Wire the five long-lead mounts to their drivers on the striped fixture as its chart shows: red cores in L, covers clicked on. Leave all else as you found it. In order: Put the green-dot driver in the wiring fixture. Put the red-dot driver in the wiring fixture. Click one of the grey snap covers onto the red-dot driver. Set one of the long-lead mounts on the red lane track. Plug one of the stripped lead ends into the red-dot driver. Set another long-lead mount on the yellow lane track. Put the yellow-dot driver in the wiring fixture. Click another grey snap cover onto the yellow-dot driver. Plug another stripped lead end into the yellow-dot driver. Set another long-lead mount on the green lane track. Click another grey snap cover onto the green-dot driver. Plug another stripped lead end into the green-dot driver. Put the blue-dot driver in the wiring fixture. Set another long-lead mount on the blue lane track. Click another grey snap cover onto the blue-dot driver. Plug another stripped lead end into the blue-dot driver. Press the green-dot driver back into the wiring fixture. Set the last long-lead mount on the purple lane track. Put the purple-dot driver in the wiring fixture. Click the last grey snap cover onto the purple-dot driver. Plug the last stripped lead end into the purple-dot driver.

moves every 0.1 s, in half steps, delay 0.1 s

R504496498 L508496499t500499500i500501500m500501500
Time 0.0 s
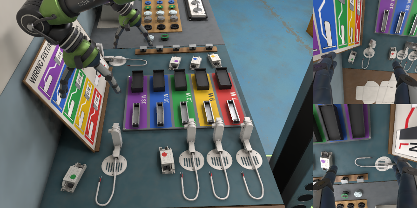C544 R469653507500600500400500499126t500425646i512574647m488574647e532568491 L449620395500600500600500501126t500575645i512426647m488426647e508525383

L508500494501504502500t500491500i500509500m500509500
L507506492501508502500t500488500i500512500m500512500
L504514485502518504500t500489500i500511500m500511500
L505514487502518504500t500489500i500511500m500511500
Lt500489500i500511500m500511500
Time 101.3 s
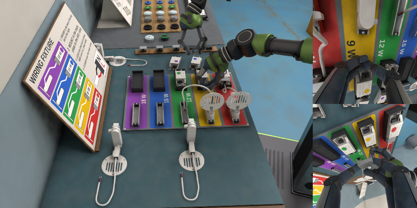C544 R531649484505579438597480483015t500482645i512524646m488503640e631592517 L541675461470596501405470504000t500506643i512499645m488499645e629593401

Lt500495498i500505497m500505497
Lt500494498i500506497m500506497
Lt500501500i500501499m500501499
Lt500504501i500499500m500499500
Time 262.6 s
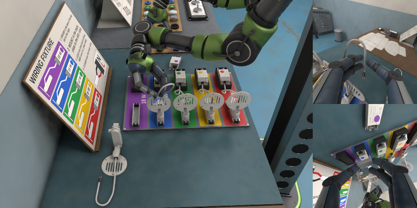C544 R498652505505576436597480484023t500480645i512524647m488515645e596609516 L495638411545536418414490449010t500514645i512487647m488487646e558604422

L500502500t500499500
Lt500499500
hold
L502500499
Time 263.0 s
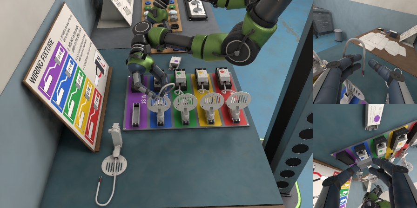C544 R498652505505576436597480484023t500480645i512524647m488515645e596609516 L495638411545536418414490449014t500516645i512485647m488485646e558604422

hold
hold
Lt500495500i500505500m500504500
hold
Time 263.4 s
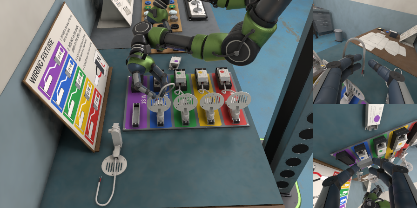C544 R498652505505576436597480484023t500480645i512524647m488515645e596609516 L495638411545536418414490449014t500516645i512485647m488485646e558604422

Lt500495500i500505500m500504500
Lt500495500i500505500m500504500
Lt500495500i500505500m500504500
Lt500495500i500505500m500504500
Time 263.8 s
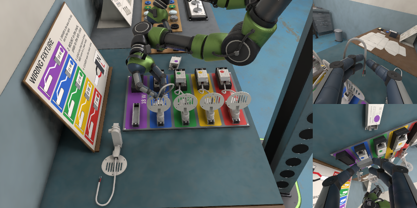C544 R498652505505576436597480484023t500480645i512524647m488515645e596609516 L495638411545536418414490449004t500511645i512490647m488489646e558604422

Lt500499500i500501500m500501500
Lt500495498i500505498m500504499
Lt500492497i500507497m500506498
hold
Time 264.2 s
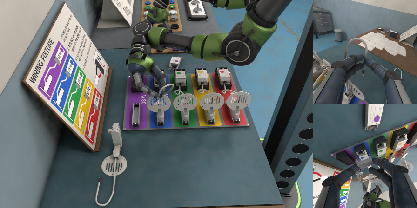C544 R498652505505576436597480484023t500480645i512524647m488515645e596609516 L495638411545536418414490449001t500509646i512491648m488490647e558604422

hold
hold
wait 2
L504500498t500495497i500505498m500504498
Lt500500499i500501499m500500499
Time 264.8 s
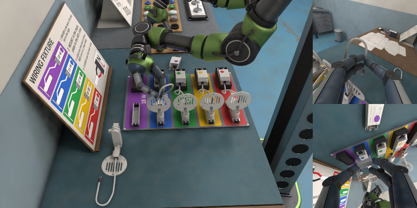C544 R498652505505576436597480484023t500480645i512524647m488515645e596609516 L495638411545536418414490449000t500508646i512492647m488491647e558604422

Lt500506499i500496499m500496499
Lt500507500i500494499m500495500
L503500497t500507500i500494499m500495500
Lt500504500i500496500
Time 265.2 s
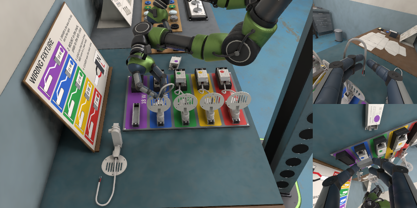C544 R498652505505576436597480484023t500480645i512524647m488515645e596609516 L495638411545536418414490449009t500513645i512488646m488487646e558604422

Lt500501500m500499500
hold
hold
hold
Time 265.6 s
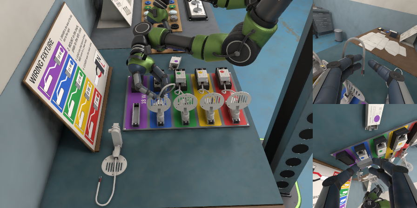C544 R498652505505576436597480484023t500480645i512524647m488515645e596609516 L495638411545536418414490449013t500516645i512485646m488485646e558604422

Lt500495500i500504500m500505500
hold
Lt500495500i500504500m500505500
Lt500495500i500505500m500505500
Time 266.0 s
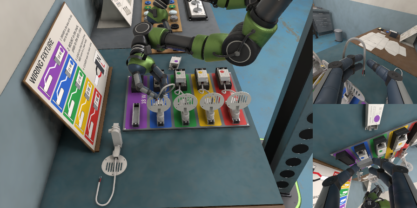C544 R498652505505576436597480484023t500480645i512524647m488515645e596609516 L495638411545536418414490449006t500512645i512488646m488489647e558604422

Lt500495500m500505500
Lt500500499i500505500m500502500
Lt500497499i500502499m500503499
Lt500493497i500505498m500505498
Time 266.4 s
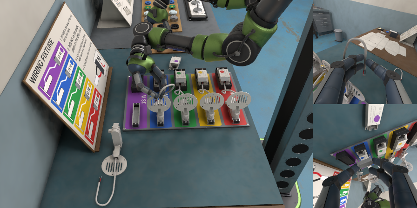C544 R498652505505576436597480484023t500480645i512524647m488515645e596609516 L495638411545536418414490449002t500511646i512491647m488491647e558604422

Lt500489496i500507497m500508497
Lt500489496
hold
Lt500494498i500505498m500506498
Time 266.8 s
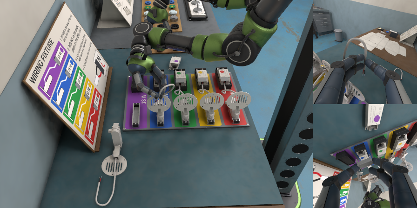C544 R498652505505576436597480484023t500480645i512524647m488515645e596609516 L495638411545536418414490449000t500508645i512491647m488492647e558604422

hold
hold
Lt500495497i500504498m500505497
Lt500500499i500500499m500500499
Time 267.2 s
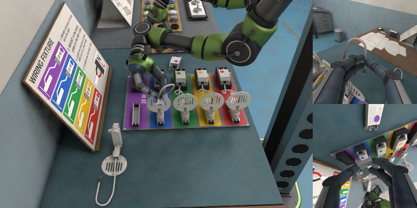C544 R498652505505576436597480484023t500480645i512524647m488515645e596609516 L495638411545536418414490449000t500509646i512491647m488492647e558604422

Lt500505499i500496499m500495499
Lt500507500i500495500m500494500
Lt500507500i500495500m500494500
Lt500504500
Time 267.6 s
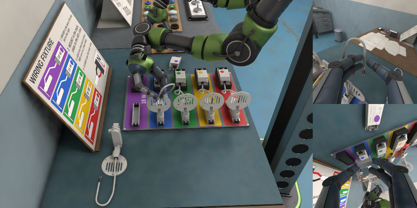C544 R498652505505576436597480484023t500480645i512524647m488515645e596609516 L495638411545536418414490449009t500514645i512487646m488487647e558604422

Lm500498500
hold
hold
hold
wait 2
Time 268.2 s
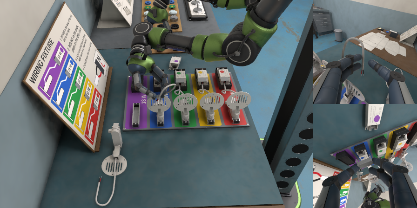C544 R498652505505576436597480484023t500480645i512524647m488515645e596609516 L495638411545536418414490449015t500516645i512485647m488485647e558604422

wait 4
L504500498
L505500498
L508500499
L510500498
L508500499
hold
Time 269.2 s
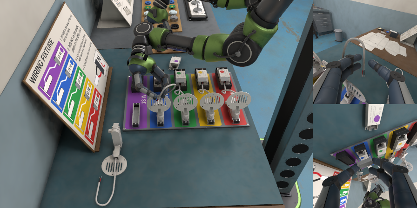C544 R498652505505576436597480484023t500480645i512524647m488515645e596609516 L496639410545536418414490449015t500516645i512485647m488485647e559604422

L504500498
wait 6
Lt500496501i500505500m500505500
hold
L503498501t500496500i500505500m500506500
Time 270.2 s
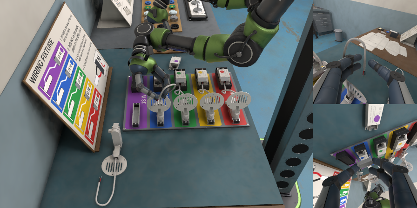C544 R498652505505576436597480484023t500480645i512524647m488515645e596609516 L496639410545536418414490449014t500516645i512485647m488485647e560604421

Lt500494500i500505500m500506500
Lt500494500i500505500m500506500
Li500505500m500506500
Lt500497499i500502499m500503499
